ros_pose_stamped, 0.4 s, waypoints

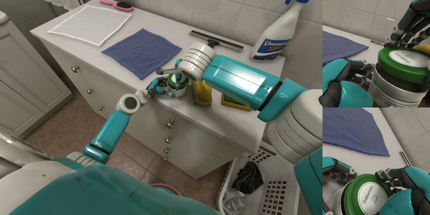R 408 124 70, 0 15 -99, 93 37 5, 63, tips 8 -5 82, 15 69 82, 2 71 82, -8 69 80, -18 65 70. L 404 138 24, 51 -80 -32, -86 -50 -12, 50, tips 10 1 83, 16 -60 83, 3 -58 83, -7 -54 80, -17 -54 72. Camera 99 31 403, 48 23 -85, 43 -90 0
right_pose: {position: {x: 0.4075, y: 0.1241, z: 0.0700}, orientation: {x: -0.556, y: -0.828, z: -0.061, w: 0.042}}
right_gripper: {position: 0.0634}
right_thumb: {thumb_x: 0.0079, thumb_y: -0.0052, thumb_z: 0.0817}
right_index: {index_x: 0.0154, index_y: 0.0693, index_z: 0.0822}
right_middle: {middle_x: 0.0025, middle_y: 0.0710, middle_z: 0.0824}
right_ring: {ring_x: -0.0081, ring_y: 0.0694, ring_z: 0.0799}
right_little: {little_x: -0.0181, little_y: 0.0648, little_z: 0.0696}
left_pose: {position: {x: 0.4040, y: 0.1384, z: 0.0244}, orientation: {x: 0.686, y: -0.435, z: 0.527, w: 0.249}}
left_gripper: {position: 0.0503}
left_thumb: {thumb_x: 0.0102, thumb_y: 0.0010, thumb_z: 0.0830}
left_index: {index_x: 0.0159, index_y: -0.0604, index_z: 0.0828}
left_middle: {middle_x: 0.0031, middle_y: -0.0579, middle_z: 0.0827}
left_ring: {ring_x: -0.0075, ring_y: -0.0536, ring_z: 0.0800}
left_little: {little_x: -0.0174, little_y: -0.0539, little_z: 0.0719}

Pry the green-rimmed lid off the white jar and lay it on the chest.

right_pose: {position: {x: 0.4060, y: 0.1180, z: 0.0978}, orientation: {x: -0.556, y: -0.828, z: -0.061, w: 0.042}}
right_gripper: {position: 0.0506}
right_thumb: {thumb_x: 0.0099, thumb_y: 0.0388, thumb_z: 0.0757}
right_index: {index_x: 0.0130, index_y: 0.0442, index_z: 0.0842}
right_middle: {middle_x: 0.0040, middle_y: 0.0539, middle_z: 0.0825}
right_ring: {ring_x: -0.0065, ring_y: 0.0572, ring_z: 0.0817}
right_little: {little_x: -0.0181, little_y: 0.0654, little_z: 0.0698}
left_pose: {position: {x: 0.4040, y: 0.1385, z: 0.0242}, orientation: {x: 0.686, y: -0.435, z: 0.528, w: 0.248}}
left_gripper: {position: 0.0417}
left_thumb: {thumb_x: 0.0103, thumb_y: 0.0021, thumb_z: 0.0830}
left_index: {index_x: 0.0155, index_y: -0.0615, index_z: 0.0828}
left_middle: {middle_x: 0.0031, middle_y: -0.0589, middle_z: 0.0827}
left_ring: {ring_x: -0.0075, ring_y: -0.0547, ring_z: 0.0801}
left_little: {little_x: -0.0174, little_y: -0.0549, little_z: 0.0719}
